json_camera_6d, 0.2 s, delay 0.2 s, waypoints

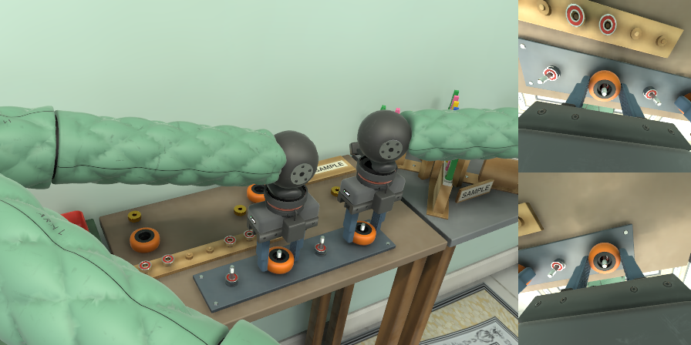R 195 110 971, -6 82 57, 89 -22 40, 52. L 35 150 900, -6 82 58, 89 -22 40, 53. Camera 667, 6 -82 -57
{"right": {"position": [0.195, 0.110, 0.971], "rotation": [-0.455, -0.535, 0.712, 0.888, -0.217, 0.405], "gripper": 0.052}, "left": {"position": [0.035, 0.150, 0.900], "rotation": [-0.449, -0.535, 0.716, 0.892, -0.218, 0.396], "gripper": 0.053}}

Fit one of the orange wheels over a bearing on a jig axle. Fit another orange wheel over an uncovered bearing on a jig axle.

{"right": {"position": [0.196, 0.110, 0.971], "rotation": [-0.457, -0.531, 0.714, 0.888, -0.220, 0.404], "gripper": 0.066}, "left": {"position": [0.035, 0.150, 0.899], "rotation": [-0.437, -0.539, 0.720, 0.898, -0.207, 0.389], "gripper": 0.066}}
